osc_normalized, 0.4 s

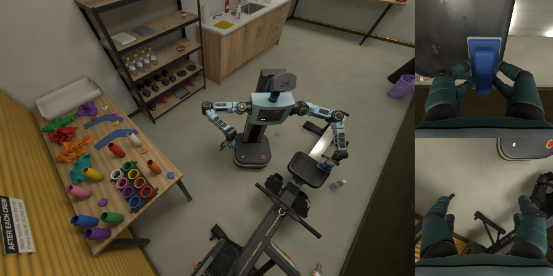R 329 -328 770, 0 0 -100, 0 100 0, 112, tips 19 -66 131, 19 66 131, -19 66 131, -19 -66 131. L 370 565 539, 3 5 -100, -76 65 1, 23, tips 19 20 130, 19 -19 131, -19 -19 131, -19 20 131. Base. Camera 962 -418 1869, -55 -7 -83, -5 100 -5

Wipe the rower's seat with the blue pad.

[0.000, 0.000, 0.000, 0.000, 0.000, 0.000, -1.00, 0.000, 0.000, 0.000, 0.000, 0.000, 0.000, 0.000, 0.000, 0.000, 0.000, 0.000, 0.000, 0.005, -0.005, -0.102, 0.000, 0.000, 0.000, 0.86, 0.000, 0.000, 0.000, 0.000, 0.000, 0.000, 0.000, 0.000, 0.000, 0.000, 0.000, 0.000, 0.000, 0.000, 0.000]
